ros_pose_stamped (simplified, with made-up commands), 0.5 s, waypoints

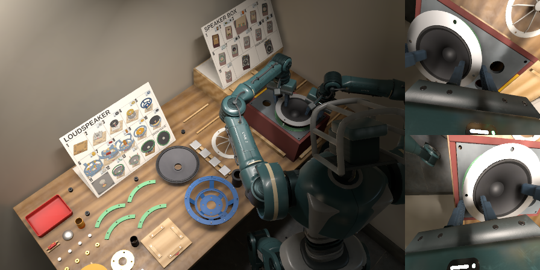R 444 -84 187, 7 10 -99, 63 77 13, 37. L 530 27 188, -11 -13 -99, 61 77 -17, 36. Base. Camera -495 493 1430, 58 -7 -81, -13 -99 0
right_pose: {position: {x: 0.4443, y: -0.0838, z: 0.1871}, orientation: {x: 0.334, y: 0.941, z: 0.062, w: 0.018}}
right_gripper: {position: 0.0366}
left_pose: {position: {x: 0.5302, y: 0.0266, z: 0.1877}, orientation: {x: -0.328, y: -0.941, z: 0.080, w: 0.028}}
left_gripper: {position: 0.0360}
base: {forward: 0.0000, left: 0.0000, turn_left: 0.000}

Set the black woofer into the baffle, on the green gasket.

right_pose: {position: {x: 0.4445, y: -0.0790, z: 0.1696}, orientation: {x: 0.341, y: 0.937, z: 0.071, w: 0.021}}
right_gripper: {position: 0.0343}
left_pose: {position: {x: 0.5257, y: 0.0168, z: 0.1683}, orientation: {x: -0.340, y: -0.936, z: 0.090, w: 0.035}}
left_gripper: {position: 0.0337}
base: {forward: 0.0000, left: -0.0001, turn_left: 0.000}
